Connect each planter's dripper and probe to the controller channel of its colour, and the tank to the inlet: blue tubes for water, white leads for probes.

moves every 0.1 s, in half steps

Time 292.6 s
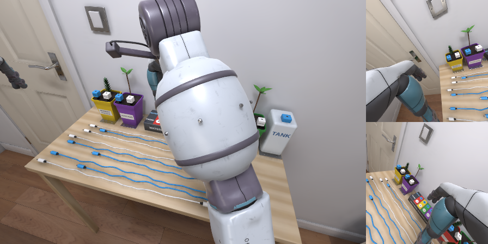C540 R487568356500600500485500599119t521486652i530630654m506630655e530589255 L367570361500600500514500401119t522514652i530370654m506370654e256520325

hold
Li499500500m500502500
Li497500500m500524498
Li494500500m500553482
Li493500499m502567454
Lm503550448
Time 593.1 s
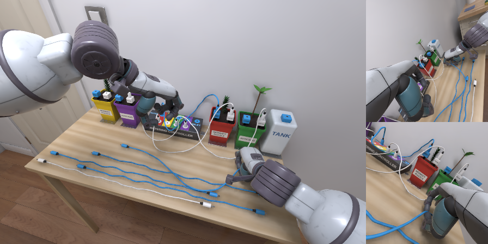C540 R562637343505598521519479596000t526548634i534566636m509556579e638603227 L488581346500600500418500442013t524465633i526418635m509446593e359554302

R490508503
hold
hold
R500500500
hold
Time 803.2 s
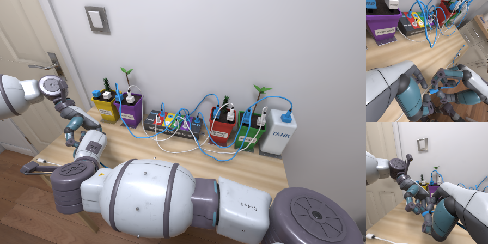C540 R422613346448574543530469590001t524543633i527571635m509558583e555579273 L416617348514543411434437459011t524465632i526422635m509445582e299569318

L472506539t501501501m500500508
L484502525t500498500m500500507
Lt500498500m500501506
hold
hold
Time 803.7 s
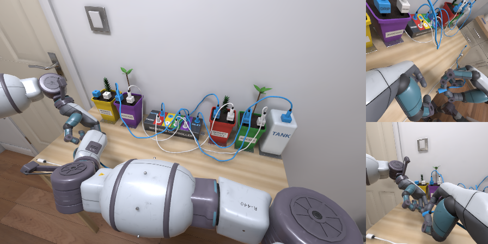C540 R422613346448574543530469590001t524543633i527571635m509558583e555579273 L413618354514543411434437459013t524466633i526418635m509446592e300570318

hold
hold
Re502526496
Re499554493
Re497570490
Re496570488
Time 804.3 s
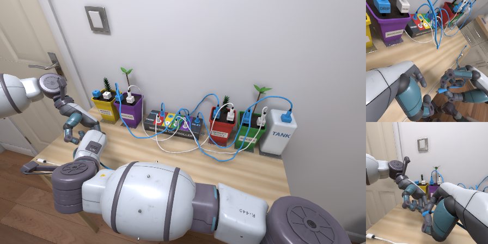C540 R422613346448574542530469590001t524543633i527571635m509558583e554587272 L413618354514543411434437459013t524466633i526418635m509446592e300570318

Re493570488
Re491570489
Re489570489
R497500500e486570488
R497500500503500500500e482568486
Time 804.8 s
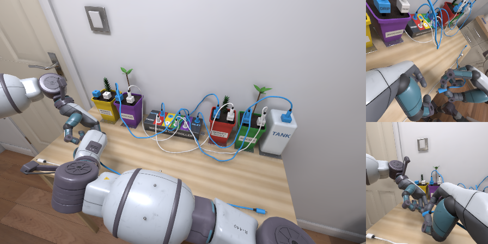C540 R422613346448574542529469590001t524543633i527571635m509558583e552604269 L413618354514543411434437459013t524466633i526418635m509446592e300570318

Re481568485
Re479570486
Re476570486
R500500500e477558487
Rt501512495i502488494m500499497e485532491
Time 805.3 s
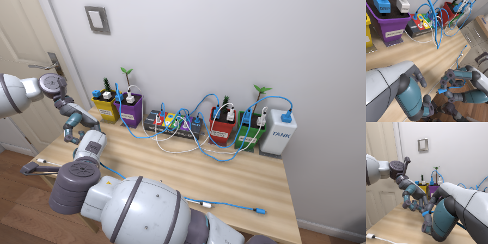C540 R422613347448574543529468590001t524543633i527571635m509558583e547621266 L413618354514543411434437459013t524466633i526418635m509446592e300570318

hold
Rt502512495 L500500500
hold
hold
hold
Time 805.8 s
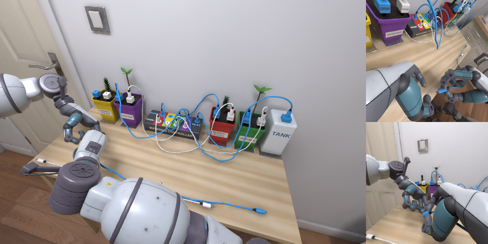C540 R422613346448574543529468590001t524543633i527571636m509557581e546622265 L413618354514543411434437459013t524466633i526418635m509446592e300570318

R493490523498492491500 L487492503510502500500t500502500i500498500
R486478547498482481500 L472484507523504500500t500505500i499495500e474480482
R475464572501472472500t502514494i503487493m500499498 L455476510537504499500t500508500i499492500e455470469
R471458583500466464500t502516492i503485491 L447474511546506500500t500510502i499490502e445470459
R470452592499464463500t502518491i503483490 L442470510548506500500t497510506i498490506e439470451
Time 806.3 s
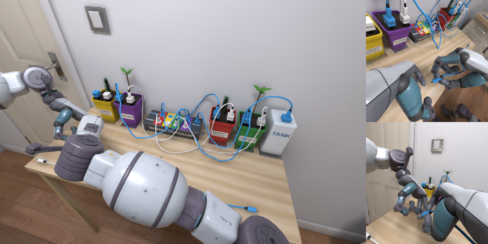C540 R418608359455583534508465593000t524543633i528571636m509557581e544608275 L405615356511562422433447448024t524473634i525411636m509446592e292565313

R468452593499462463500t503520490i504481488m500499498 L442470510548506500500t497506505
R470454595499462463500t503522488i504479486 L442472510548506500500
R470454595499462463500t504523487i503478485 L443474511548508500500t499502502
R467454594500462462500i505478486e435398560 L443474511548508500500
R467456594502462463500e427400557 L442474510547506502500
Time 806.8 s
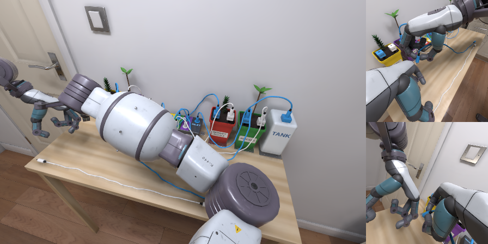C540 R411597382476595521466471590000t523543633i527571636m509556580e531582292 L390609360507589455429473435035t521480640i523404641m509446592e277562299

R466454593502464463500e413410555 L442474507546506500500t502500500
R467454591500464462500 L442474507547506499500t502500500
R466458593500462462500 L442476507548506500500
R468464596500464464500 L441478508548506500500
R477484604500468467500 L442480507548508500500
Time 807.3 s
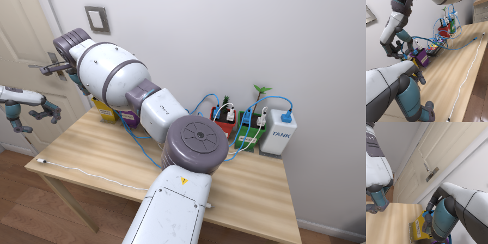C540 R404587405502599517432489573000t523543633i527571636m509556580e505563305 L375603364506600494426501433035t523480640i523404641m509446592e263564281

R487504607502476473500 L442480507546508500500
R499526590502486483500e404484517 L454486506538506500500
R508534562e448484505 L467490506528502501500
R513524533e483488501 L484494502516502501500
hold
